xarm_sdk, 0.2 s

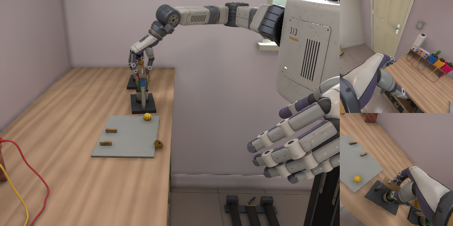R 466 -465 153, 0 0 -100, 100 -2 0, 20, tips 16 29 124, 23 65 126, 6 64 125, -10 43 56, -22 42 51. L 432 368 325, 53 -58 -62, -73 -68 1, 96, tips 15 12 123, 21 -106 124, 4 -106 125, -13 -107 122, -28 -104 102. Base. Camera 650 683 513, -22 -88 -42, -97 25 0
right.set_servo_cartesian([465.5, -464.7, 153.4, 180.0, 0.0, 89.0])
right.set_gripper_position(180)
right.move_thumb(16.4, 29.3, 123.9)
right.move_index(23.2, 65.2, 125.6)
right.move_middle(5.6, 64.1, 124.9)
right.move_ring(-9.9, 42.8, 56.1)
right.move_little(-21.7, 41.8, 50.8)
left.set_servo_cartesian([431.8, 367.6, 325.1, 179.0, -51.7, -46.3])
left.set_gripper_position(850)
left.move_thumb(15.0, 12.0, 123.1)
left.move_index(21.1, -105.6, 124.2)
left.move_middle(4.0, -106.2, 125.3)
left.move_ring(-12.6, -106.9, 121.5)
left.move_little(-28.2, -104.4, 102.2)
base.move(0.0, 0.0, 0.0)

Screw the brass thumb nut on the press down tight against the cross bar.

right.set_servo_cartesian([454.3, -464.9, 153.4, 179.9, 0.0, 93.6])
right.set_gripper_position(49)
right.move_thumb(16.7, 54.3, 114.9)
right.move_index(21.6, 50.6, 121.0)
right.move_middle(5.3, 51.6, 119.6)
right.move_ring(-10.0, 42.6, 55.9)
right.move_little(-21.3, 41.8, 50.7)
left.set_servo_cartesian([431.3, 367.4, 325.4, 179.1, -51.8, -46.4])
base.move(0.0, -0.1, 0.0)
